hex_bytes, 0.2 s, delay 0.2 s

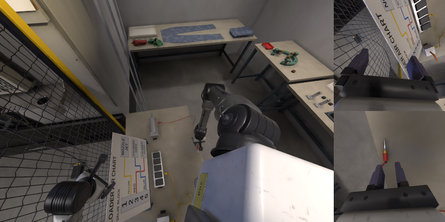R 260 962 229, 3 96 -29, -99 0 -11, 29. L -278 558 -23, -4 98 18, 85 13 -51, 94. Base. Camera 1024, 0 87 49, 100 0 0

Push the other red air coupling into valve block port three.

800800800800800800B21800800800800800800000800800800
